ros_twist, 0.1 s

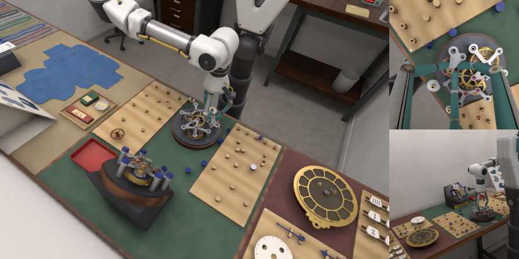R 312 8 934, 3 6 -100, 49 -87 -4, 14, tips 0 -17 199, 12 7 199, -8 6 198. Camera 827 175 1547, -56 -25 -79, -50 86 8

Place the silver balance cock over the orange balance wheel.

twist: {linear: {x: 0.000, y: -0.004, z: -0.011}, angular: {x: 0.01, y: -0.01, z: -0.10}}
gripper: {position: 0.000}
thumb: {thumb_x: 0.000, thumb_y: 0.000, thumb_z: 0.000}
index: {index_x: 0.000, index_y: 0.000, index_z: 0.000}
middle: {middle_x: 0.000, middle_y: 0.000, middle_z: 0.000}
